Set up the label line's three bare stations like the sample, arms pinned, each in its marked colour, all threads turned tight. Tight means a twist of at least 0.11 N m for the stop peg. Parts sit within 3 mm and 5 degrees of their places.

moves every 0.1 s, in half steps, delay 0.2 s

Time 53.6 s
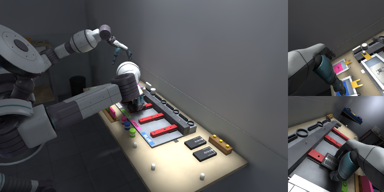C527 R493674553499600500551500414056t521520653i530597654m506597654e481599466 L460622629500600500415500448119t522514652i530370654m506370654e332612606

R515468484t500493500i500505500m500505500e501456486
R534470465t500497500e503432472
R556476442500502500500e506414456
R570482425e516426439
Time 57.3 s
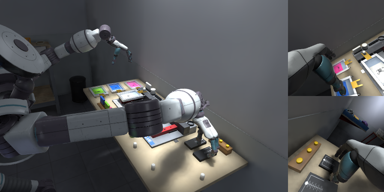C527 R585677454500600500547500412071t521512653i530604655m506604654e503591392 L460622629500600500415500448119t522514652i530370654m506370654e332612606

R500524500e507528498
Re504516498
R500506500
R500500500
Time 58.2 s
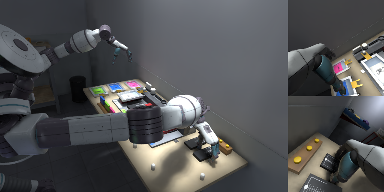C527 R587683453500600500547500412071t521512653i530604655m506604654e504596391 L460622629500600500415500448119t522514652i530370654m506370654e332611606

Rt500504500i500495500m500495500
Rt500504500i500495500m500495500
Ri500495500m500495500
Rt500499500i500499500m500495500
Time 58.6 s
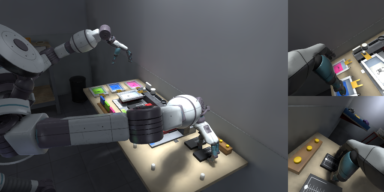C527 R587683453500600500547500412060t521518653i530598655m506599654e504596391 L460622629500600500415500448119t522514652i530370654m506370654e332611606

Rt500501500m500501500
Rt501510499i500495499m500499499
Rt501520497i499489498m500496499
Rt502524496i499485498m500492499
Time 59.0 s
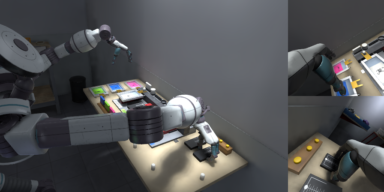C527 R587683453500600500547500412056t521518653i530595655m506595654e504596391 L460622629500600500415500448119t522514652i530370654m506370654e332611606

hold
R499488502t502523496i500483497m500491498
R499468502
R490442510
R474422521
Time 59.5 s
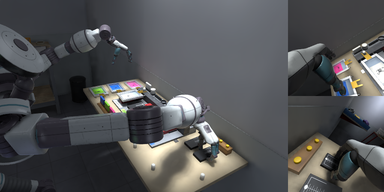C527 R587683453500600500547500412052t521521653i530594655m505595654e504596391 L460622629500600500415500448119t522514652i530370654m506370654e332611606

R454420540e489456504
R435432559e489456517
R423454572e491466526
R417470580e493474535
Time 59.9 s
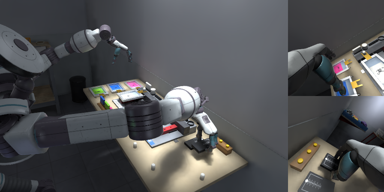C527 R582669457500600501547500412052t521521653i530594654m505594654e502590390 L460622629500600500415500448119t522514652i530370654m506370654e332611606

R415484579499498502500e496482542
R414492580e496488548
R411496581e495490549
R410500582e494492554
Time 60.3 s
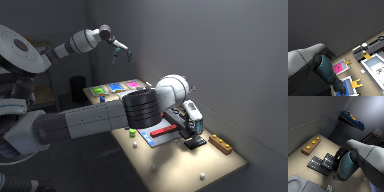C527 R568662470501600500547500412052t521521653i530593654m505594654e501584396 L460622629500600500415500448119t522514652i530370654m506370654e332611606

R413504582e495498556
R413506582499498502500e493498562
R413508582e490496563
R411510581e483484572
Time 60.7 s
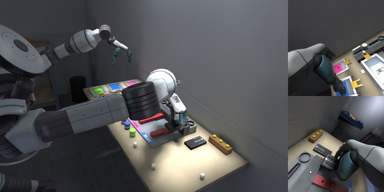C527 R548661488501600500548500412052t521521653i530593654m505594654e500582406 L460622629500600500415500448119t522514652i530370654m506370654e332612606

R414512580e475474579
R414512580e475482579
R415512579502498501500e480498573
R417516575e479504570
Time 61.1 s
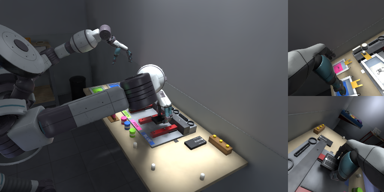C527 R531663504501600500549499413052t521521653i530593654m505594654e497579421 L460622629500600500415500448119t522514652i530370654m506370654e333612606

R431524561e472490569
R454530540e475488556
R479524521
R492514507
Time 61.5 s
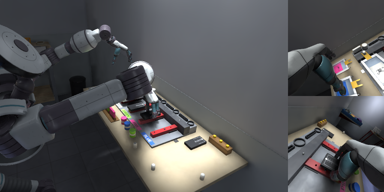C527 R514667519501600500550500413052t521521653i530593654m505594654e492578436 L460622629500600500415500448119t522514652i530370654m506370654e332612606

hold
hold
Rt501524495
hold
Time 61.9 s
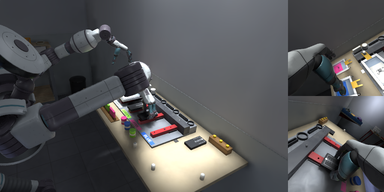C527 R511670522500600500549500413052t521521653i530593654m505594654e490578440 L460622629500600500415500448119t522514652i530370654m506370654e332612606

hold
hold
hold
R501502498
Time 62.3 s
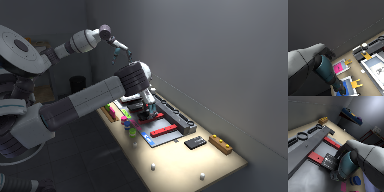C527 R511670522500600500550500413052t521521653i530593654m505594654e490578440 L460622629500600500415500448119t522514652i530370654m506370654e332612606

R498506499498498499500
R497510498
R497510498
R500510497
R498510499
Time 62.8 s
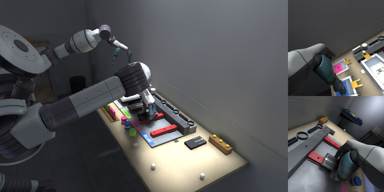C527 R511671521501600500550499414052t521521653i530593654m505594654e490578440 L460622629500600500415500448119t522514652i530370654m506370654e332612606

R498510499
R500508500
R500506500
hold
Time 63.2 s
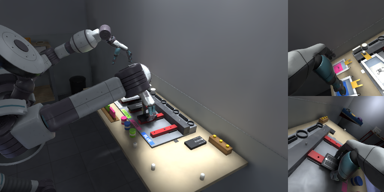C527 R511673521501600500550499414052t521521653i530593654m505594654e491579440 L460622629500600500415500448119t522514652i530370654m506370654e332612606

hold
Rt501517498i500489499m501494499
R500500500t500505500i500497500m500498500
Rt500499500i500501500m500501500
R500500500
R500498500i500501500m500501500
R500494500t500499500m500501500
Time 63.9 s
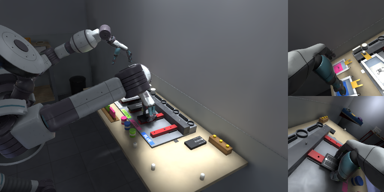C527 R511674521501600500550499414054t521520653i530594655m506595655e491580440 L460622629500600500415500448119t522514652i530370654m506370654e332612606

R500484500t500497500i500503500m500503500
R504472498t500493500i500507500m500507500
R518466489i500508500m500507500
R537464475i500505500e502478474
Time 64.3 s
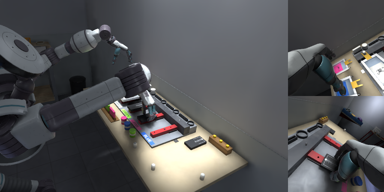C527 R511672521501600500550499414060t521517653i530597655m506598655e491579440 L460622629500600500415500448119t522514652i530370654m506370654e332612606

R563470457e509480459
R581474446e514488448
R593478438e518496443
R594478436e516496447
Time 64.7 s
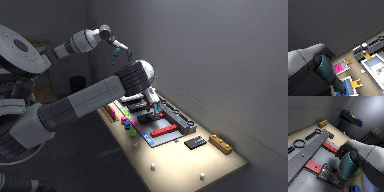C527 R520665515501600499550499414071t521512653i530604655m505604655e491575434 L460622629500600500415500448119t522514652i530370654m506370654e332612606

R593480438e513496447
R593480438e512498451
R593486438e511502456
R594486439e510504460
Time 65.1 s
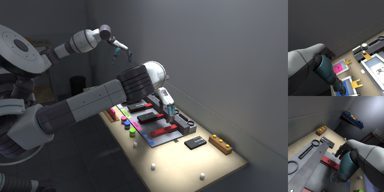C527 R539661502500600500550500414071t521512653i530604655m505604655e494574423 L460622629500600500415500448119t522514652i530370654m506370654e332612606

R593494438e511510463
R594498436e512516464
R593508438e513522470
R592520439e511522478
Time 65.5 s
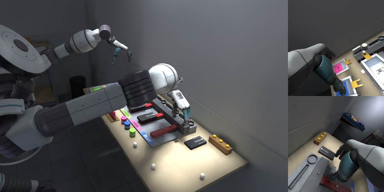C527 R556659491500600500550500414071t521512653i530604655m505604655e497575414 L460622629500600500415500448119t522514652i530370654m506370654e332612606

R581544446
R566562457
R541570473e520560487
R520562487e515554487
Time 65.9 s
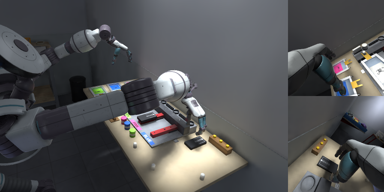C527 R575664478500600500550500414071t521512653i530604655m506604655e499580410 L460622629500600500415500448119t522514652i530370654m506370654e332612606

R505540496
hold
R499500502500500500500
hold
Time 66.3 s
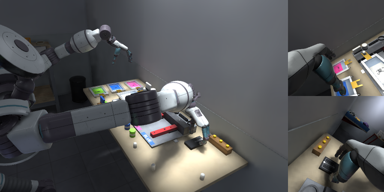C527 R580675475500600500550500414071t521512653i530604655m506604655e502590408 L460622629500600500415500448119t522514652i530370654m506370654e332612606

hold
hold
hold
hold
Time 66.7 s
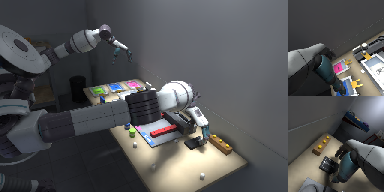C527 R579674475500600499550500414071t521512653i530604655m505604655e502590408 L460622629500600500415500448119t522514652i530370654m506370654e332612606

R500512497
R498524496
R498532496
R500528497501500498500
R498526499
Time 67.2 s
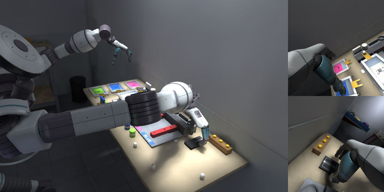C527 R579677475500600499550500414071t521512653i530604655m505604655e502592408 L460622629500600500415500448119t522514652i530370654m506370654e332612606

R498524499
hold
R502506501
hold
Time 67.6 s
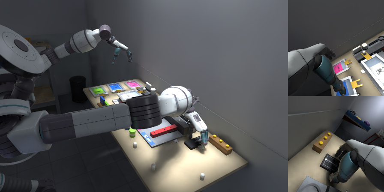C527 R579682475501600500550500414071t521512653i530604655m506604655e503594407 L460622629500600500415500448119t522514652i530370654m506370654e332612606

R500500500
hold
Rt500505500i500497500m500496500
Rt500506500i500495500m500495500
Rt500506500m500495500
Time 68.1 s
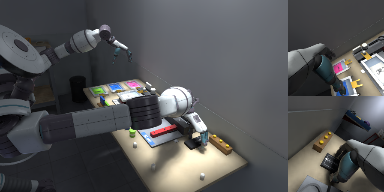C527 R579683475501600500550500414071t521512653i530604655m505604654e503595407 L460622629500600500415500448119t522514652i530370654m506370654e332612606

Rt500504500i500495500m500495500
Rt500504500i500495500m500495500
Ri500495500m500495500
Rt500499500i500494500m500495500
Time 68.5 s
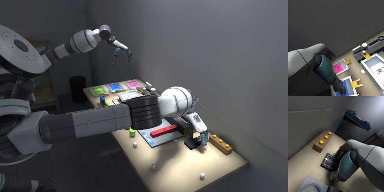C527 R579683475501600500550500414061t521518653i530599655m506599655e503595407 L460622629500600500415500448119t522514652i530370654m506370654e332612606

Rt501504500i500497500m500499500
Rt501514498i500493499m500497499
Rt502524496i500489497m500495498
R500488500t502524496i500486497m500493498
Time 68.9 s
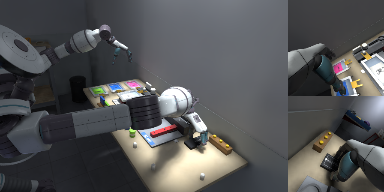C527 R579683475501600500550500414055t521518653i530593655m506594655e503595407 L460622629500600500415500448119t522514652i530370654m506370654e332612606

R499466502t502525496i499484497m501491498e496478499
R490438503e492462491
R477412507e488450486
R453410512t501524495m500491498e487444485
